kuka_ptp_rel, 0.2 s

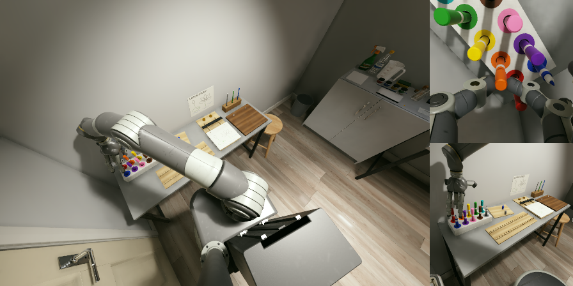R joints -41 67 2 54 -20 68 -131, 600 490 901, 0 1 -100, -90 43 1, 10, tips 0 -19 175, 30 95 176, 0 15 177, -30 95 176. Torso joints 848. Base. Camera 3 129 1702, 48 -21 -85, -40 -92 0

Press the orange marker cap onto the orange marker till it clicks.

PTP_REL {A1 0.03, A2 0.65, A3 0.09, A4 -0.10, A5 0.10, A6 -0.68, A7 0.28}
GRIP(0.0)
